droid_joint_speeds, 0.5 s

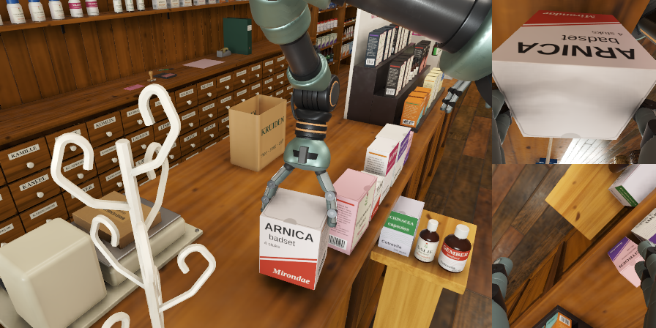R joints 57 0 59 0 -116 -90, 656 -236 223, 0 0 -100, 0 100 0, 126, tips 0 -75 146, 12 74 147, -12 74 147. L joints -36 123 126 96 -62 99, 304 418 167, -28 19 -94, -56 -83 1, 117, tips 0 67 148, 12 -67 148, -12 -66 148. Torso joints 939. Camera -249 625 584, 87 -16 -47, -19 -98 -1

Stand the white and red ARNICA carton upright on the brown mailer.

[0.00, 0.00, 0.00, 0.00, 0.00, 0.00, 0.00, 0.000, 0.000, 0.000, 0.000, 0.000, 0.000, 0.000, 0.000, 0.000, 0.05, -0.03, -0.03, 0.01, -0.05, -0.10, 0.19, 0.000, 0.000, 0.000, 0.000, 0.000, 0.000, 0.000, 0.000, 0.000, 0.000]
